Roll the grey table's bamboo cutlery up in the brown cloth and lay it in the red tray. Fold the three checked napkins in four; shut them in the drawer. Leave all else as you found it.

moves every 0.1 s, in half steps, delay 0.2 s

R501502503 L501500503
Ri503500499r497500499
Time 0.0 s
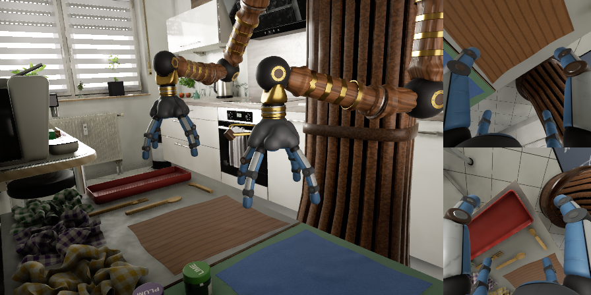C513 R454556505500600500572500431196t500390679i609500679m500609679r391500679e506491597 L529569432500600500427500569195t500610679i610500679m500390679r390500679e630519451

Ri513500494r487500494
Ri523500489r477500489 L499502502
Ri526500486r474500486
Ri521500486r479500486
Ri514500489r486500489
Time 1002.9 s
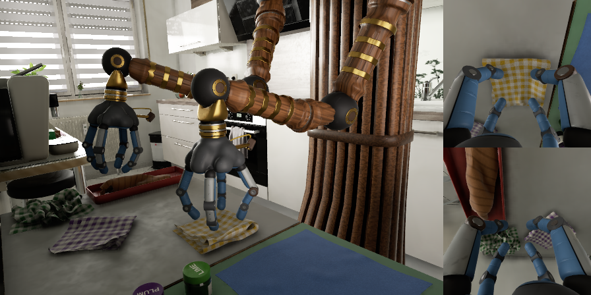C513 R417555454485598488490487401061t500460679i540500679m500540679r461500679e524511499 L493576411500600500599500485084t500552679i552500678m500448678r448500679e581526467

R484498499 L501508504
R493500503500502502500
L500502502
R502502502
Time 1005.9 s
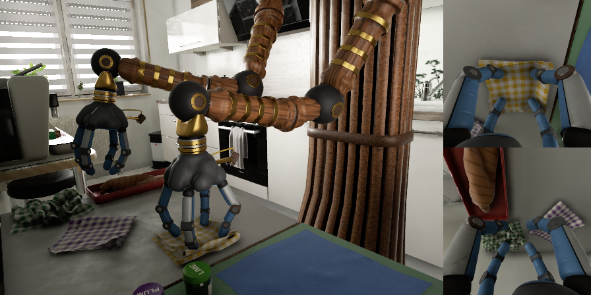C513 R411555452483598488486486402061t500460679i540500679m500540679r461500679e520507497 L480581401500600500599500485083t500552679i552500679m500449679r449500679e567519461

L474502480
L474502480m499499501r499500501
L472502480
L474502478
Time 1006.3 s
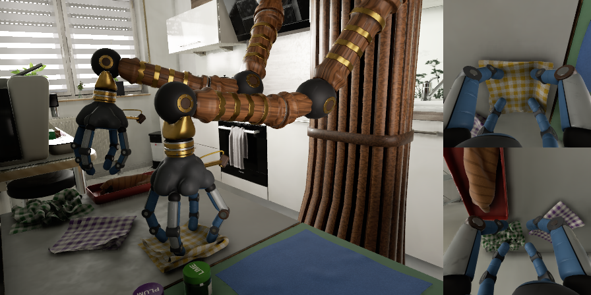C513 R411555452483598488486486402061t500460679i540500679m500540679r461500679e520507497 L474581396500600500599500485084t500552679i551500679m500448679r449500679e560514458

L474502480498500502500
L476502480i500500501
L476504480r499499500
L474504480
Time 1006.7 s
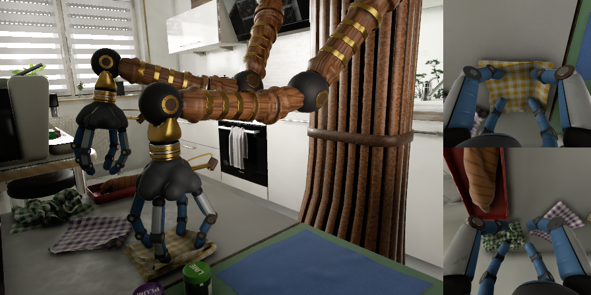C513 R411555452483598488486486402061t500460679i540500679m500540679r461500679e520507497 L468581391499600500599501485084t500552679i551500679m500448679r448500679e554509453

L474502480
L474502478
L474502478m500499499
L476502480r499500499
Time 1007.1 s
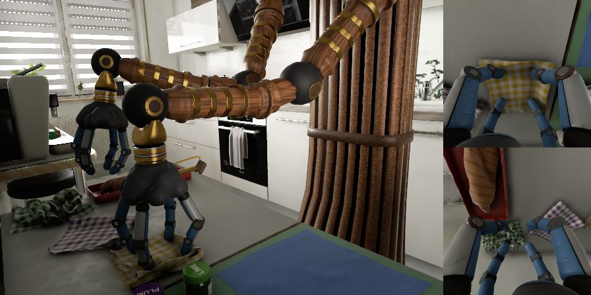C513 R411555452483598488486486402061t500460679i540500679m500540679r461500679e520507497 L463581387499600500599501485084t500552679i552501679m500448679r448500679e550504449

L477502483
L479500483i500498500
L481500484r500501500
L486500489m500501500
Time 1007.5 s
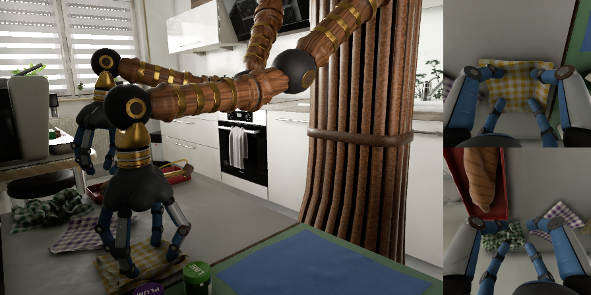C513 R411555452483598488486486402061t500460679i540500679m500540679r461500679e520508497 L456581381500600500599501485084t500552679i552501679m500448678r448499678e544496442

L493502494
L497502497
hold
hold
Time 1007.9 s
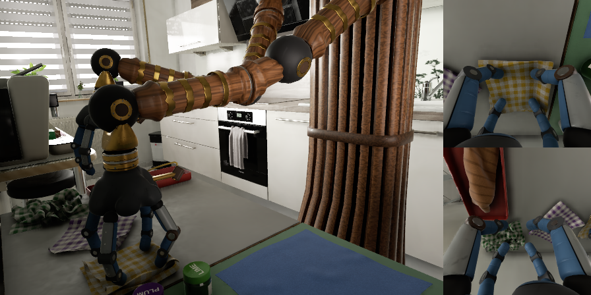C513 R411555452483598488486486402061t500460679i540500679m500540679r461500679e520508497 L452581378499600500599501485084t500552679i552500679m500448678r448500678e540489437

hold
Li499499499
R498504500t500505500i494500500m500494500r505500500 L505498505495498503500
R493510494500500498500 L505490505i499499500
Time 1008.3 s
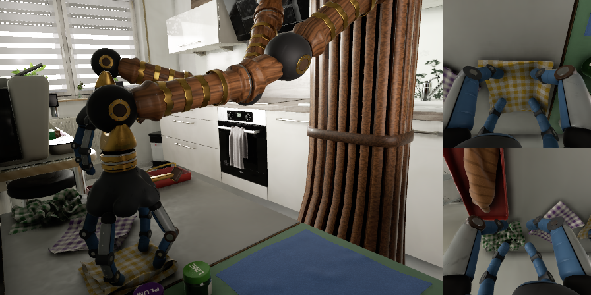C513 R411555452483598488486486402061t500460679i540500679m500540679r461500679e520508497 L452581377499600500599501485084t500552679i552500679m500448678r448500678e540489436

R486518489501500496500t500505500i494500500m500494500r506500500 L507480508495500503500
R479524483503500497500t500505500i494500500m500494500r506500500 L509470508495500505500
R477526483503500497500t500505500i494500500m500494500r506500500 L510466510494498507500t500495500i496501500m500505500r505500500
R479526485503500497500t500505500i494500500m500494500r506500500 L514462511494498507500t500489500i490501500m500510500r510500500
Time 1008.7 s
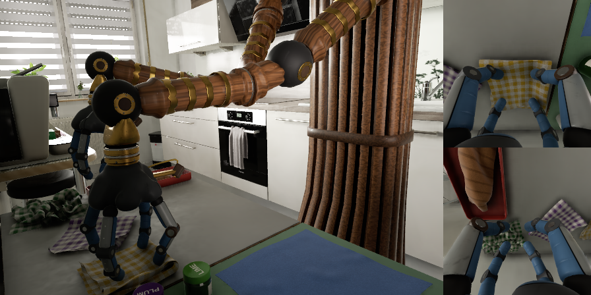C513 R407559449486598489486488402047t500466679i533500679m500533679r467500679e516504495 L452577378496600496599504485084t500552679i551499679m500448678r448500678e543494441

R483524486t500505500i494500500m500494500r506500500 L522460513495500505500t500489500i490501500m500511500r511500500
R486522489500500498500t500505500i494500500m500494500r506500500 L532460515497500505500t500498499i496500499m500503499r503500499
R488520491t500505500i494500499m500494499r506500499 L539460519497500505500t500494498i490500497m500509497r509500497
R487518495500500500500t500505500i494500499m500493499r506500499 L547462518495500503500t500498501i498500501m500502501r503500501
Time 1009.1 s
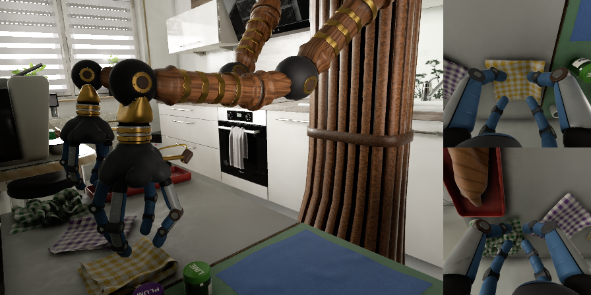C513 R403564446488599491486490402035t500472679i527500679m500527680r473500679e510500494 L455569379491599493599508485064t500541679i542500679m500458678r457500678e547501447

R491516496500500500500t500505500i494500500m500494500r506500500 L551466521497500503500t500497500i496500500m500504500r504500500
R493514496t500505500i495500500m500495500 L553468521497500503500t500493498i491500497m500510497r509500497
R495514497500500498500t500505500i495500500m500495500r505500500 L555472522497500503500t500501501i501500501m500499501r499500501e526522514
R498514500t500505500i494500500m500494500r506500500 L555478522498500502500t500503501
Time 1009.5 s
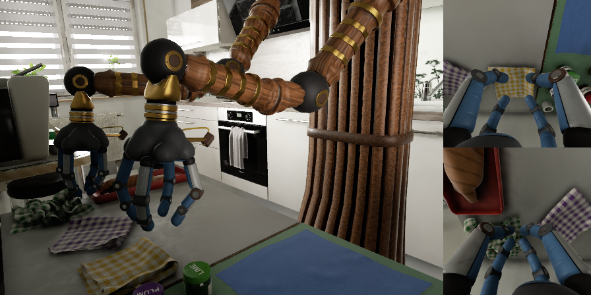C513 R401567444489599492486491401022t500478679i520500679m500520679r480500679e506497493 L466560383487599490598512485057t500539678i538500678m500462678r462500678e557511454

R498512502t500505500i494500500m500494500r506500500 L553484521498500502500
R500512502500500500500t500505500r505500500 L551488521498500502500
R502512502t500502499i496500498m500496498r504500498 L551492521i501500500
R502512502t500506497i490500495m500490495r510500495 L551492521500500502500
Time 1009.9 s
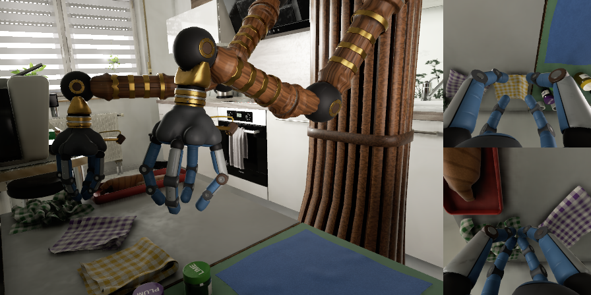C513 R399570443490599493486491401009t500485679i514500679m500513680r486500680e503495493 L478555387484598487598514485059t500540679i539500679m500461679r461500679e567518459

R502512502t500502500i499500500m500499500r501500500 L553492519
R502510502500500500500 L555492520500500500500
R501510504 L555494520498500500500
R503510505500502498500m500499499r501500499 L555494520498500502500
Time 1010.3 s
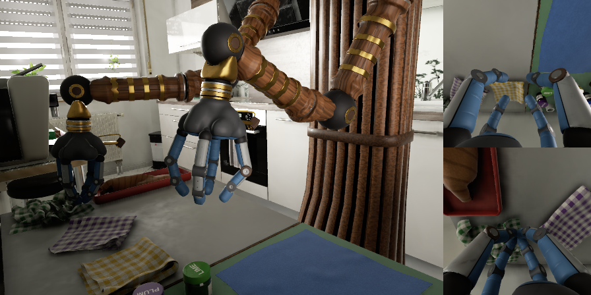C513 R399573443491599493486492401006t500487679i512500679m500512679r488500679e502495494 L489553391482597487598516484060t500540679i540500679m500460679r460500679e578524461

R503510505m500499499 L557496522
R501506504500500500500 L557496520500500502500
R503506505 L553498519
R503506503 L550500517500500500500
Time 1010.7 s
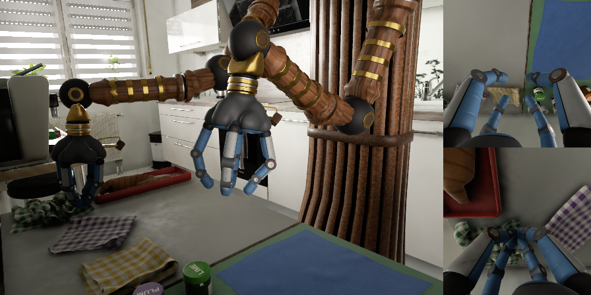C513 R399575443492599493485492401006t500487679i513500680m500513679r487500679e501494494 L501552395481597485597517484060t500540679i540500679m500460679r460500679e590529462

R502506502 L540500515498500500500
L530500513
L518502510500500500500
R503500505 L507502506
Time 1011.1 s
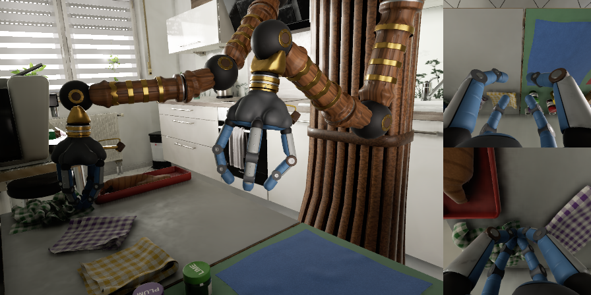C513 R399576442491599494486492401006t500487679i513500680m500513679r487500679e500494494 L511551398480597484597518484060t500540679i540500679m500460679r460500679e602533462

hold
L500500502
hold
R503502505
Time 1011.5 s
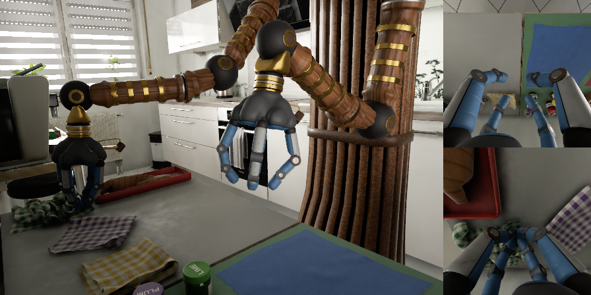C513 R399576443491599493486492401006t500487679i513500680m500513679r487500679e500494494 L513551399480597484597518484060t500540679i540500679m500460679r460500679e605533462

R501506506500500498500
R500510508
R500510508
R503510507
R503508505
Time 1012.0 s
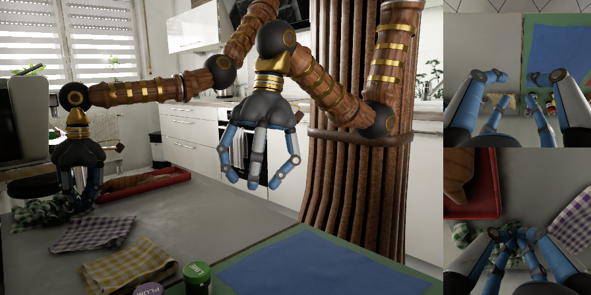C513 R399577443492599494486493401006t500487679i513500680m500513679r487500679e499494495 L513551399480597484597518484060t500540679i540500679m500460679r460500679e605533462

R503508505
R501506504
R501506504
R503506503
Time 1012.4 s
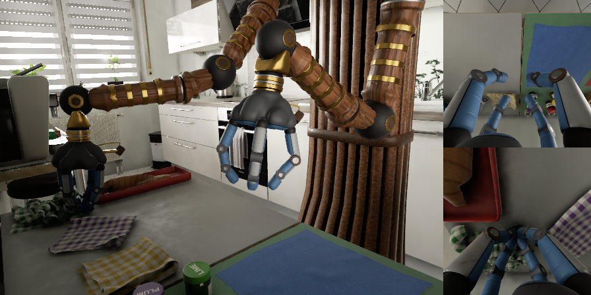C513 R399579443492600494486493401006t500487679i513500680m500513679r487500679e499494495 L513551399480597484597518484060t500540679i540500679m500460679r460500679e604533462

R503508503
R503508505
R503500505
hold
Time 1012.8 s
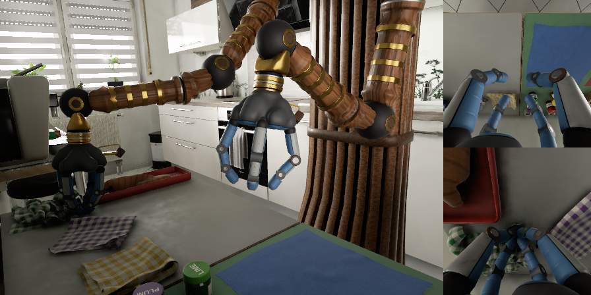C513 R399581443492599494486493401006t500488679i513500679m500513679r487500679e498494495 L513551399480597484597518484060t500540679i540500679m500460679r460500679e604533462

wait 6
R503502505t500501499
R503504505
R503506505
hold
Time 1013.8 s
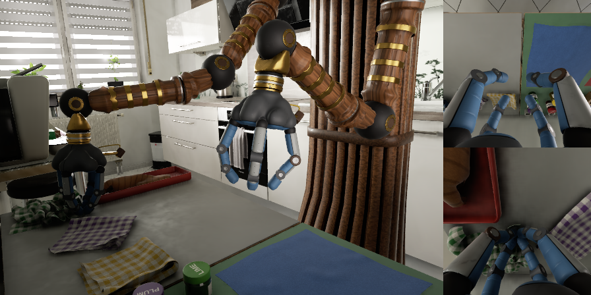C513 R399581443492599494486493401006t500488679i512500679m500513679r487500679e498494496 L513551399480597484597518484060t500540679i540500679m500460679r460500679e604533462

Rt500501500
R507504504
R511504504
R520504504i499499500
R526506503i499499499
R532506503
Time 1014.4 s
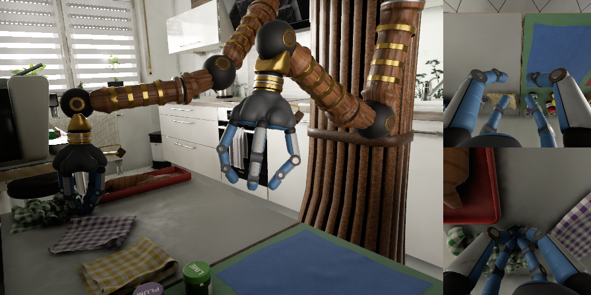C513 R399581443492599494486493401005t500488679i512501679m500513679r487500679e499495496 L513551399480597484597518484060t500540679i540500679m500460679r460500679e604533462

R534506503
R536506504502500498500
R536508506
R537508508i499500500
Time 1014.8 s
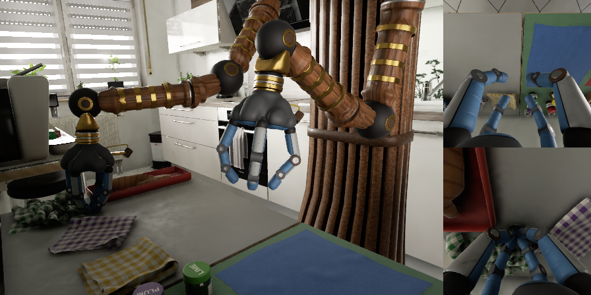C513 R405581443492599494486493401005t500489679i512500679m500513679r487500679e505499496 L513551399480597484597518484060t500540679i540500679m500460679r460500679e604533462

R535508507500500498500
R535510507501500496500i500499500
R537510510
R536510512t500499501
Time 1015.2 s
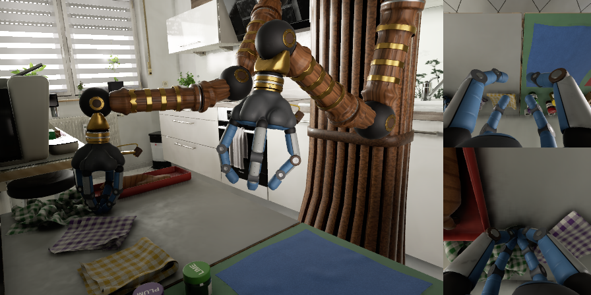C513 R412581444492600495486494401004t500489678i512501679m500513680r487501679e512504497 L513551399480597484597518484060t500540679i540500679m500460679r460500679e604533462

R536510512503500497500
R536510512t500498501i500498501
R536510514
R536510512501500496500
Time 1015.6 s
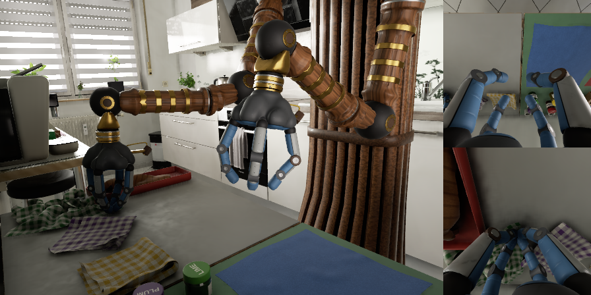C513 R419581445493600496486495401004t500490678i512501679m500513680r487501679e518508498 L513551399480597484597518484060t500540679i540500679m500460679r460500679e604533462

R536508514t500498501
R536508512
R534508511
R536508512501500496500i501498500
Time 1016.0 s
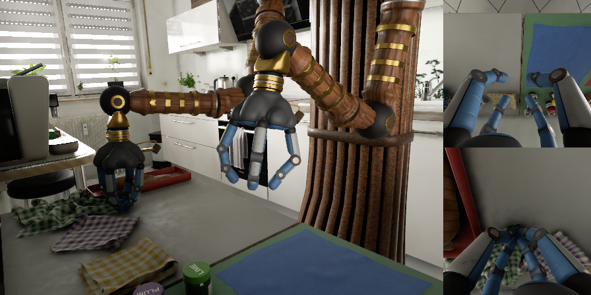C513 R426581447494600496486496401005t500489679i511501679m499513680r487500679e523512501 L513551399480597484597518484060t500540679i540500679m500460679r460500679e604533462

R534510513
R534508511
R536508514503502497500t500498501
R536508512
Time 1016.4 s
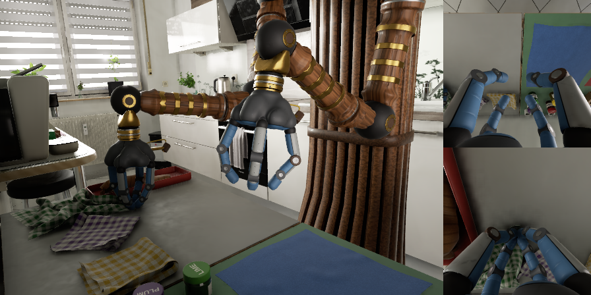C513 R433581449495600497486496401005t500488679i512500679m500513679r487500679e528516504 L513551399480597484597518484060t500540679i540500679m500460679r460500679e604533462

R534508511i500498500r502500499
R534508513
R534508513m500498499
R536508512501500496500r503499499
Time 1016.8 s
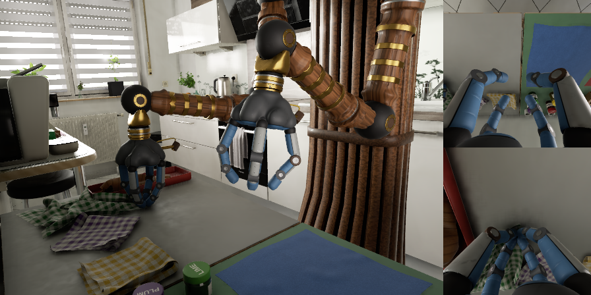C513 R441581451496600498485497401005t500488679i512500679m500513679r487500679e534520509 L513551399480597484597518484060t500540679i540500679m500460679r460500679e604533462

R534508511
R534508513
R534508513501500496500m500498499
R534508513t500499501m500497499
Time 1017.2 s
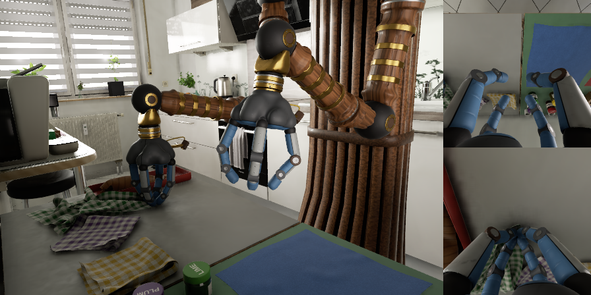C513 R447581453497600498485498401005t500488679i512500679m500513679r488500679e537522513 L513551399480597484597518484060t500540679i540500679m500460679r460500679e604533462

R534508513i499499500
R536508514m500498499r503500499
R534508513501500496500
R530508513m500499499r503500498
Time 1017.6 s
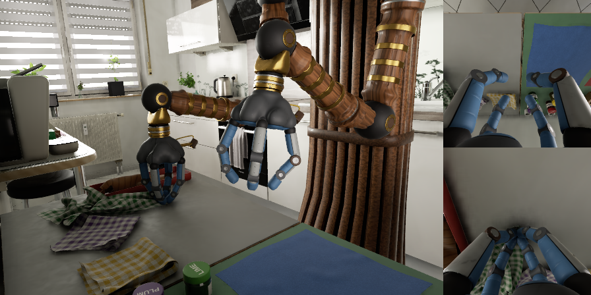C513 R454581455498600499485498401005t500488679i513500679m500512679r488500679e541525518 L513551399480597484597518484060t500540679i540500679m500460679r460500679e604533462

R528508512r503500498
R523506509
R517506508500500498500t500499500
R511506506i498499499m500499500r502500499
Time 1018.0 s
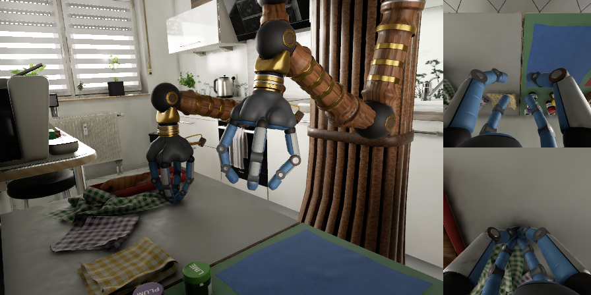C513 R461581458499600499485499401005t500488679i512500679m500513679r488500679e544528523 L513551399480597484597518484060t500540679i540500679m500460679r460500679e604533462

Rr501500499
hold
hold
Rt500501500i498500499r502500499
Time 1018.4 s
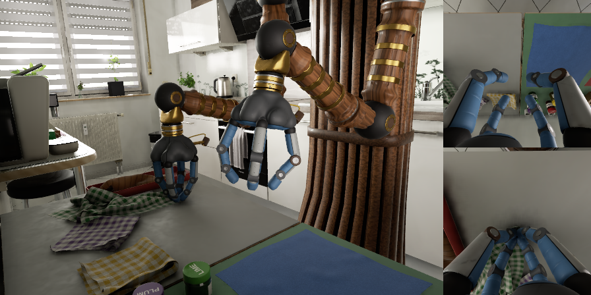C513 R462581458499600499485499401006t500487679i512500679m500512679r488500679e544528524 L513551399480597484597518484060t500540679i540500679m500460679r460500679e604533462

Rm500499499
R503506505r501500500
R509506508
R516506512
R523506515
R529506516i499500500
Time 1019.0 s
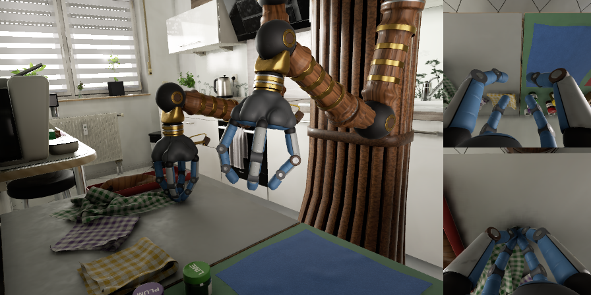C513 R463581459499600499485499401005t500488679i512500679m500513679r487500679e545528525 L513551399480597484597518484060t500540679i540500679m500460679r460500679e604533462

R535506518500502498500m500499500r502499500
R539506519
R537506516500502498500i499500499r502499499
R538506514
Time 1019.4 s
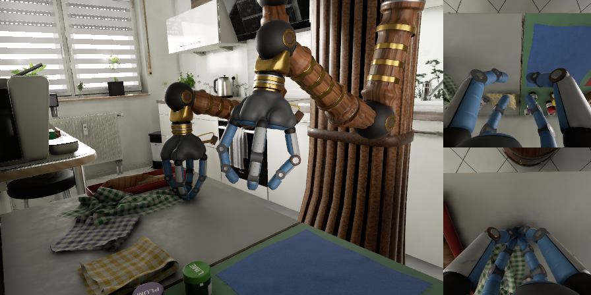C513 R470581462499600500484500401006t500488679i512500680m500513679r488500679e547531532 L513551399480597484597518484060t500540679i540500679m500460679r460500679e604533462

R536506512500502498500m500498499
R537506508i499500499
R536506506500502498500t500501499i499500500
R536506504
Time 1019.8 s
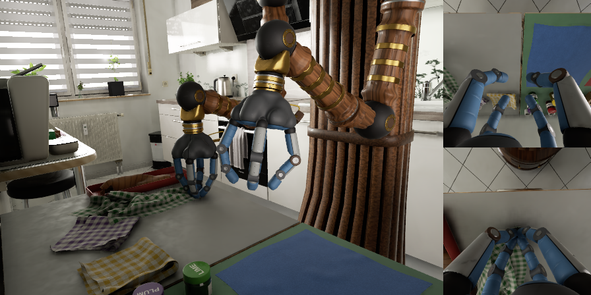C513 R478581464499600500483500401005t500488679i512500679m500513679r488500679e548533541 L513551399480597484597518484060t500540679i540500679m500460679r460500679e604533462

R535506501500502498500m500498499r502500499
R533506497500504498500
R536504495500504498500t500501500
R538506494500504498500r503500499
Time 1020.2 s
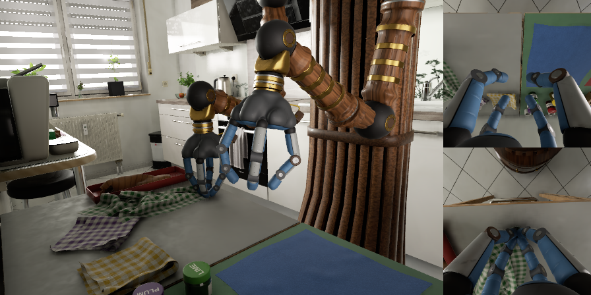C513 R484581464500600500481500402005t500488679i512500679m500512679r488500679e549534545 L513551399480597484597518484060t500540679i540500679m500460679r460500679e604533462

R539506490500506500500i499500499
R537506489500506500500r503500498
R537506487500504498500
R536506483500504498500m501497498
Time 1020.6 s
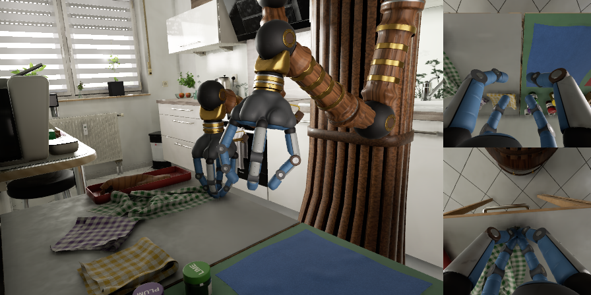C513 R492581461500600501477500403005t500488679i512500679m500512679r488500679e549534548 L513551399480597484597518484060t500540679i540500679m500460679r460500679e604533462

R535506481498506500500
R533506480
R529506480500504498500m500498499
R527506477500506498500m500499500
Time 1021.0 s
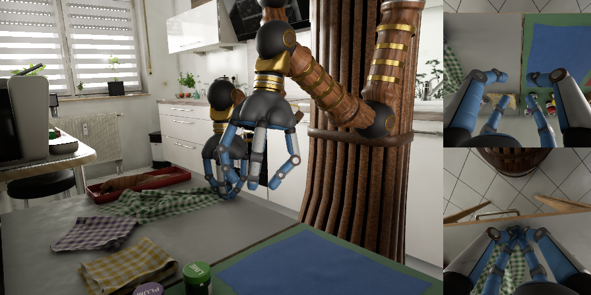C513 R499581457500600500474500403004t500488679i512500679m500512679r488500679e550534548 L513551399480597484597518484060t500540679i540500679m500460679r460500679e604533462

R527504477
R527504477498504500500
R528504475498504500500r502500499
R528504475500504500500i499500500r501500500
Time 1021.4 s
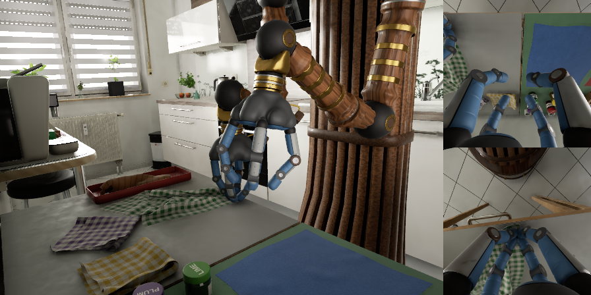C513 R505581452500600501471501404005t500488679i512500679m500512679r488500679e551534545 L513551399480597484597518484060t500540679i540500679m500460679r460500679e604533462

R523504476500504500500t500501499
R518504481r501500500
R513504486498502500500t500501499
R510506492
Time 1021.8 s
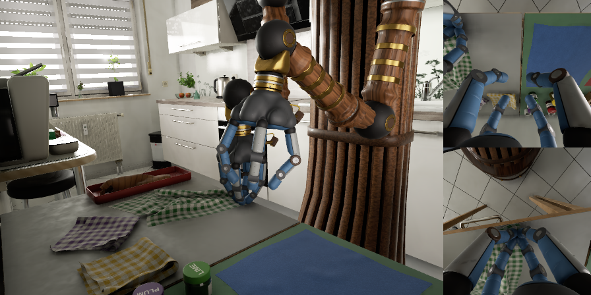C513 R510581446500600501468501405005t500488679i512500679m500512679r487500679e553533541 L513551399480597484597518484060t500540679i540500679m500460679r460500679e604533462

hold
R502504500500500500500t500501500r502500499
Ri499500499
hold
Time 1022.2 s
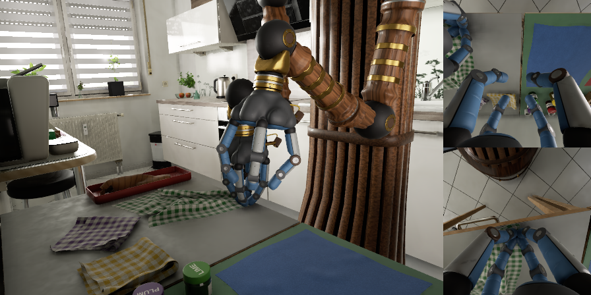C513 R511581445500600500467500406005t500488679i512500679m500512679r487500679e553533540 L513551399480597484597518484060t500540679i540500679m500460679r460500679e604533462

R502502502r502501499 Lt500496500i495500500m500505500r505500500
R502494502r501500499 L501502506
R499482504500498500500m501498499 L502502511502502498500t500496500i495500500m500506500r506500500
R497470505500496500500i499500500m500499500 L503504513503502497500t500496500i494500500m500506500r506500500
R492466509498494500500r501500500 L503506517503502497500t500496500i494500500m500506500r506500500
